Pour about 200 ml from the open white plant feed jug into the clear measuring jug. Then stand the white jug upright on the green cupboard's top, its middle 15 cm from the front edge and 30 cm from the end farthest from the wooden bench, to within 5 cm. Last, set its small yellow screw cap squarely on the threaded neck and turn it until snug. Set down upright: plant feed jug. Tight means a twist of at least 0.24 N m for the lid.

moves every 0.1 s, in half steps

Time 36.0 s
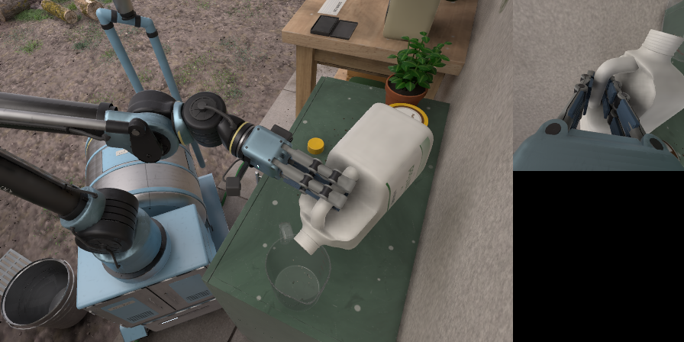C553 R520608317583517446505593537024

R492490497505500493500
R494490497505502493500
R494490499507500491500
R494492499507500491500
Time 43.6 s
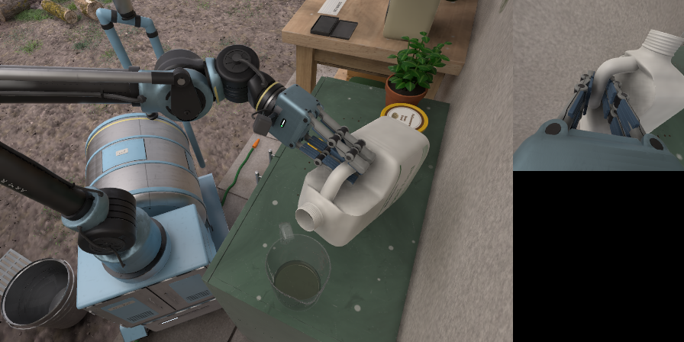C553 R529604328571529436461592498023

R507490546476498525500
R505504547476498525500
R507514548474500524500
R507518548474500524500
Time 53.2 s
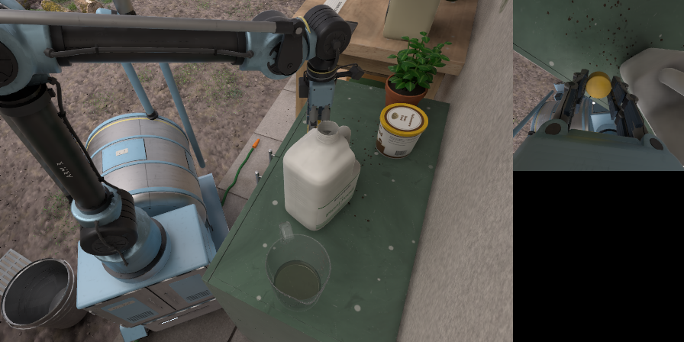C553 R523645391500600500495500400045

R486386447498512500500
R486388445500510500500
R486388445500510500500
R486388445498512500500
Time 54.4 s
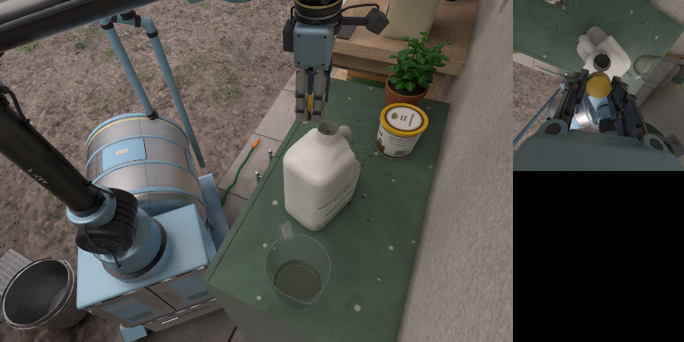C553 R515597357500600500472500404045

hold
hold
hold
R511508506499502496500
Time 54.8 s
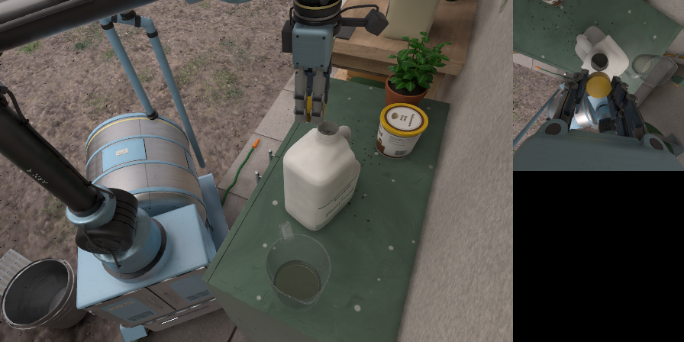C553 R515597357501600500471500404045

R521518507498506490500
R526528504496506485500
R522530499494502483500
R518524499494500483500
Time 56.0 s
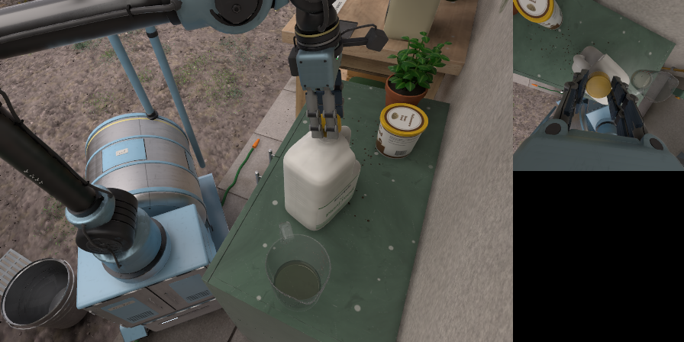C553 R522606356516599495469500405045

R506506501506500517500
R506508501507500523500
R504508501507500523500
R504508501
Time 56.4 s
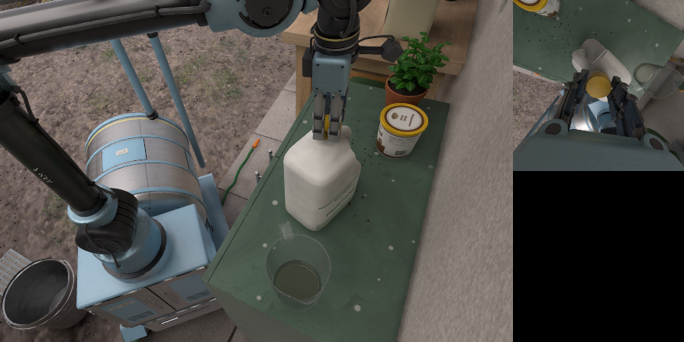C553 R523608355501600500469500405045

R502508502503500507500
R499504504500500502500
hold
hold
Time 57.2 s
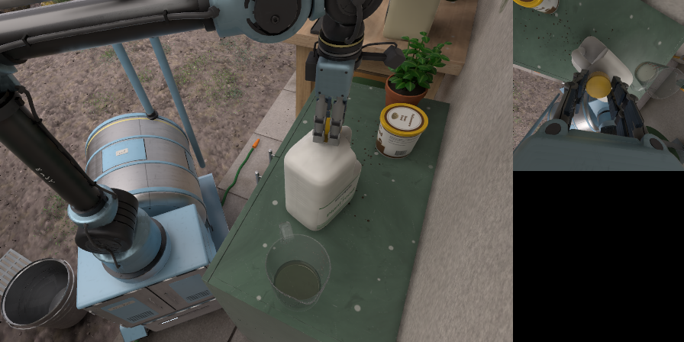C553 R523610355500600500469500405045

R500518502500534500500
R500520502500558500500
R500522502500572500500
R500524502500580500500
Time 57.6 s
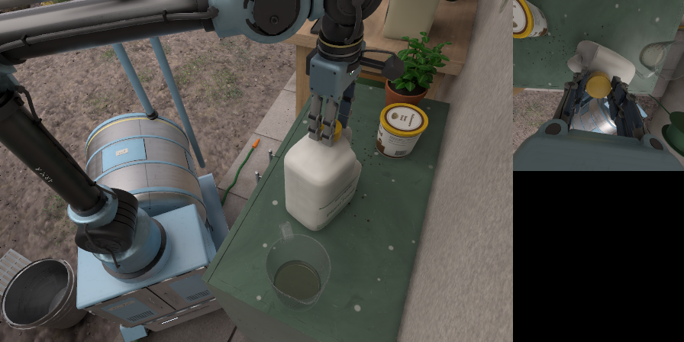C553 R523610355500600500440500420045

R500524502500582500500
R500524502500582502500
R500524502500582502500
R500524502500582500500
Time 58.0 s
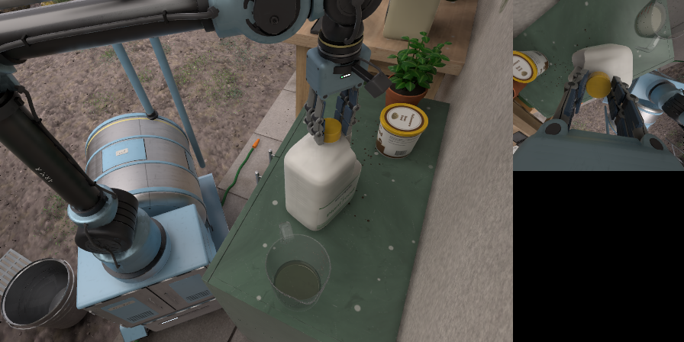C553 R523610355500600500404500471045

R500524502500582500500
R500524502502582502500
R500526502502582500500
R500526502502582500500
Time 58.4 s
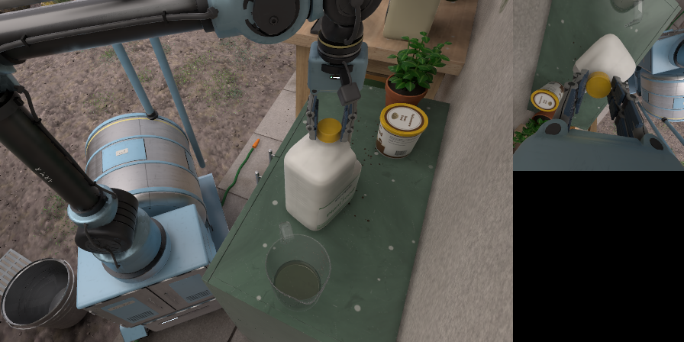C553 R523610355501600500403501526045

R500524502500582502500
R500524502500582502500
R500524502502582500500
R500524502502582500500
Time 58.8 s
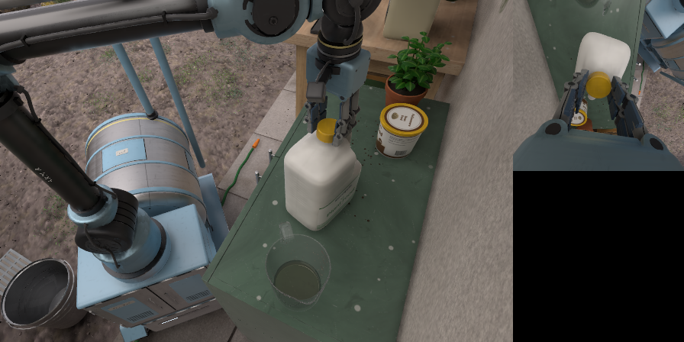C553 R523610355501600500432500573045

R500526502502582502500
R499526504500582502500
R499524504500582502500
R499524504500582500500
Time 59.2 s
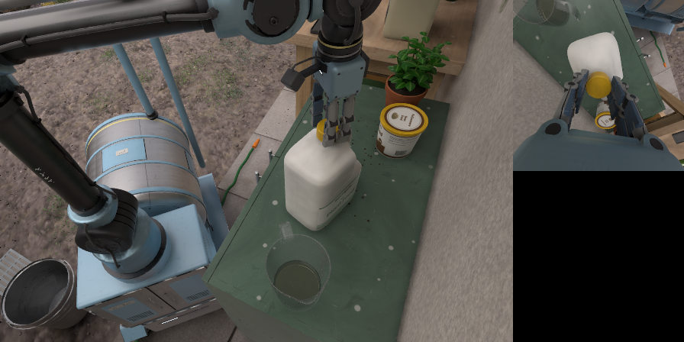C553 R523610355500600500481500598045

R499524504502582500500
R499526504502582500500
R499526504502582500500
R499524504502582502500
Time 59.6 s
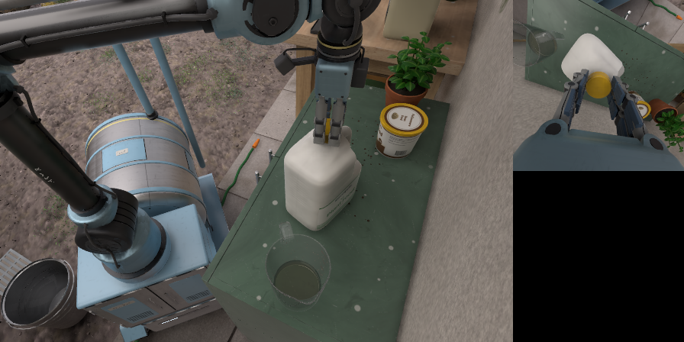C553 R523611355501600500536500593045

R499524504502582502500
R499524504502582500500
R499526504502582500500
R499526504502576500500
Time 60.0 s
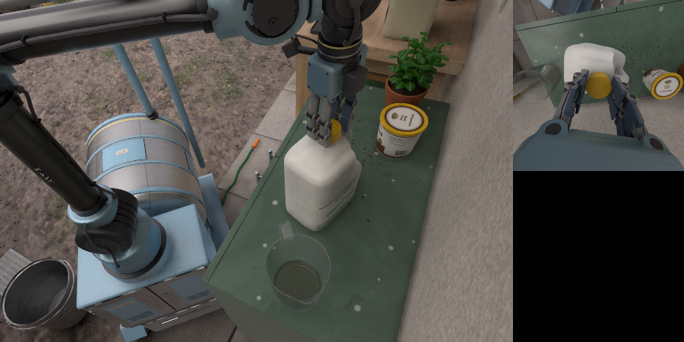C553 R523611355501600500580500561045

R499524504500566500500
R499524504500556502500
R499524504502552502500
R499526504502552500500
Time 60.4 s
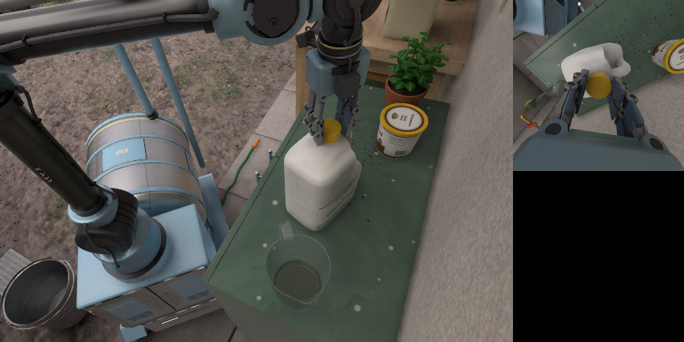C553 R523611355500600500597500526045

R499526504500552500500
R499524504500552502500
R499524504500552502500
R499524504500548500500
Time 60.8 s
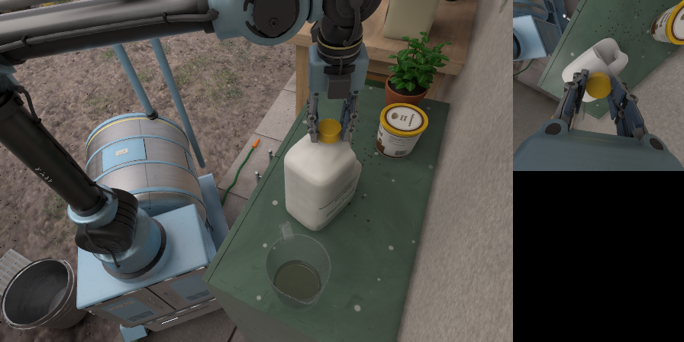C553 R523611355500600499600500492045

R499526504502544500500
R499526504502534500500
R500500502500498500500
hold
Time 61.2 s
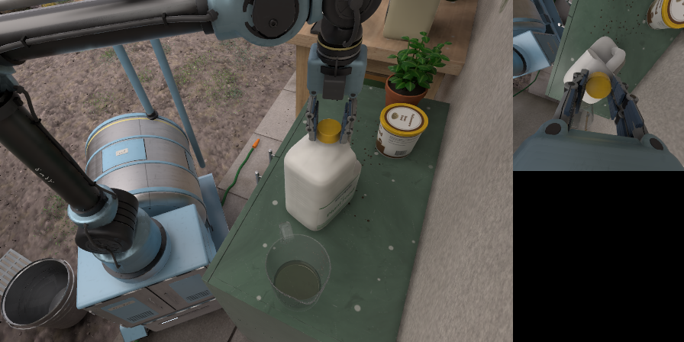C553 R523611355501600500598499482045

hold
hold
hold
R500500502500500500521
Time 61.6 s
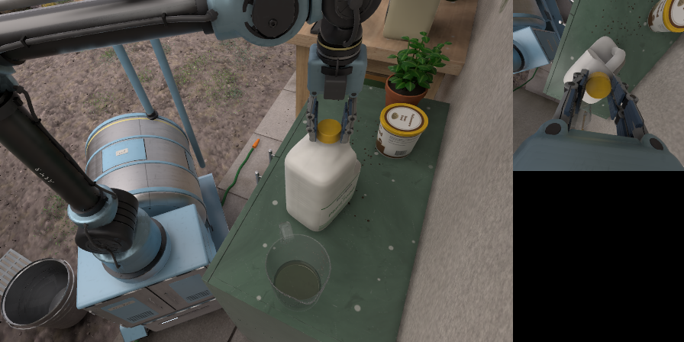C553 R523611355501600500598499483045

hold
hold
hold
R499496504498500500504
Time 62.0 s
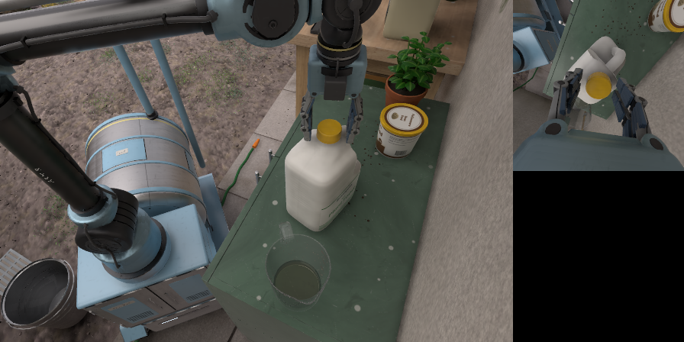C553 R523611355501600500598499483069

R499484504
R499464504500500500506
R500436502
R500412502500500500504
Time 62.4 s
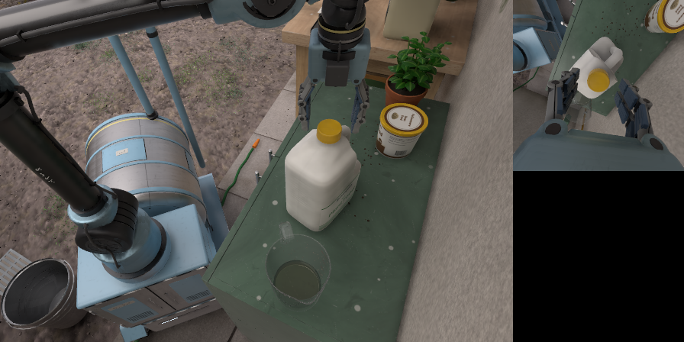C553 R523602355501600500598499483079

R500402502
R499402504
R497420504
R497442504
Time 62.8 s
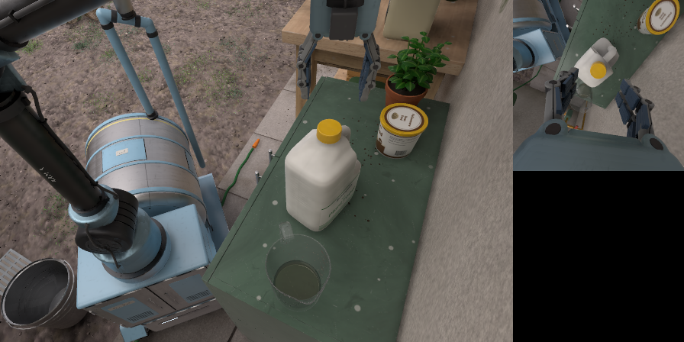C553 R523585355501600500598499483080

R500468502
hold
hold
hold
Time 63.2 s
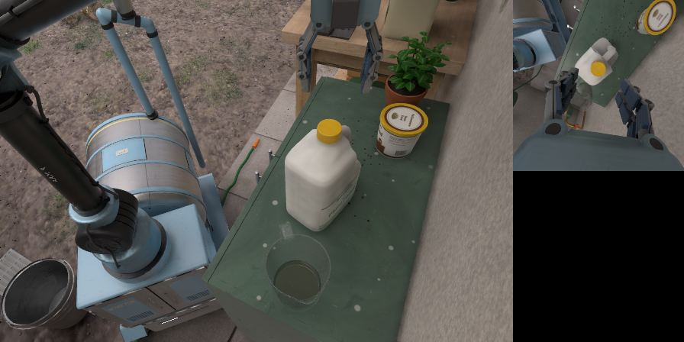C553 R523582355501600500598499483080

hold
hold
hold
hold
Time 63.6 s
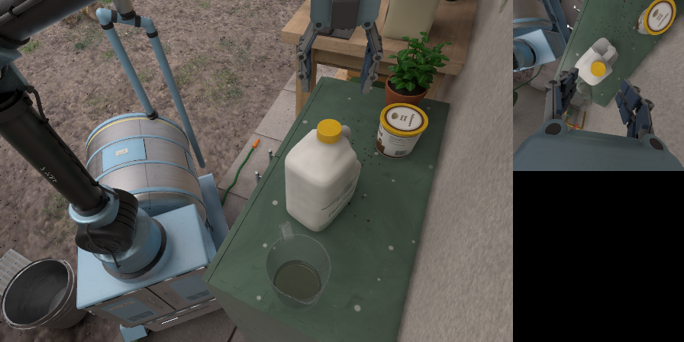C553 R523582355501600500598499483080

hold
hold
hold
hold
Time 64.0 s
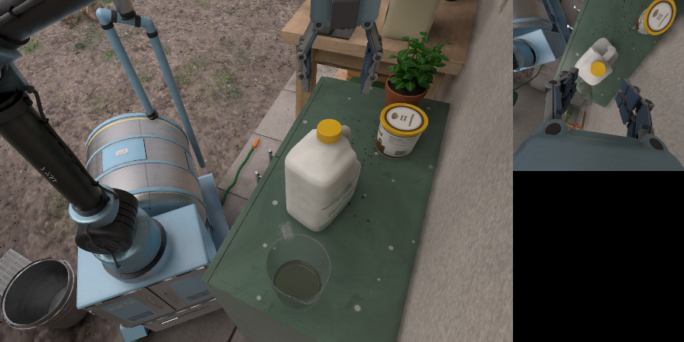C553 R523582355501600500598499483080

hold
hold
hold
hold
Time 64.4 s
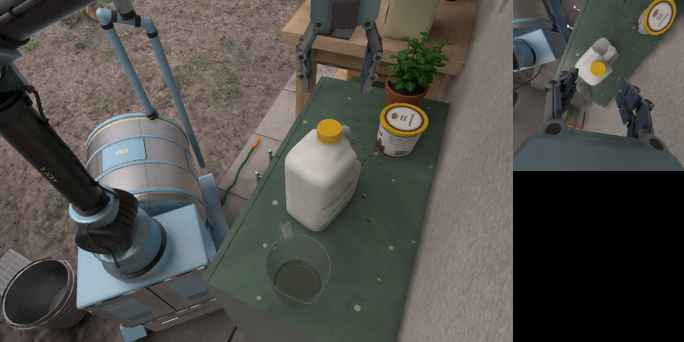C553 R523582355501600500598499483080

done
